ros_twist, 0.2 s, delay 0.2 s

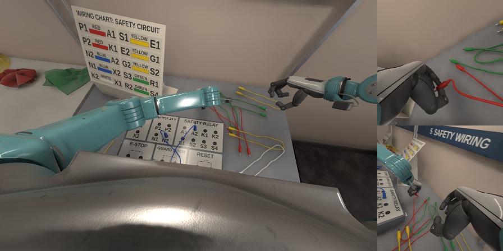R 430 -258 1048, -7 36 -93, 85 51 13, 10, tips 18 29 106, 18 65 108, 7 43 75. L 504 1 874, 1 -1 -100, -91 -42 0, 1, tips 18 -35 105, 19 -58 107, 6 -44 70. Base. Camera 104 9 1424, 44 6 -90, 14 -99 0

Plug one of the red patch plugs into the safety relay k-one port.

right_twist: {linear: {x: 0.000, y: 0.000, z: 0.000}, angular: {x: 0.00, y: 0.00, z: 0.00}}
right_gripper: {position: 0.010}
right_thumb: {thumb_x: 0.000, thumb_y: 0.000, thumb_z: 0.000}
right_index: {index_x: 0.000, index_y: 0.000, index_z: 0.000}
right_middle: {middle_x: 0.000, middle_y: 0.000, middle_z: 0.000}
left_twist: {linear: {x: -0.022, y: 0.039, z: 0.220}, angular: {x: 0.04, y: -0.01, z: -0.38}}
left_gripper: {position: 0.000}
left_thumb: {thumb_x: -0.003, thumb_y: -0.007, thumb_z: 0.001}
left_index: {index_x: 0.000, index_y: 0.000, index_z: 0.000}
left_middle: {middle_x: 0.000, middle_y: 0.000, middle_z: -0.007}
cmd_vel: {linear: {x: 0.000, y: 0.000}, angular: {z: 0.00}}
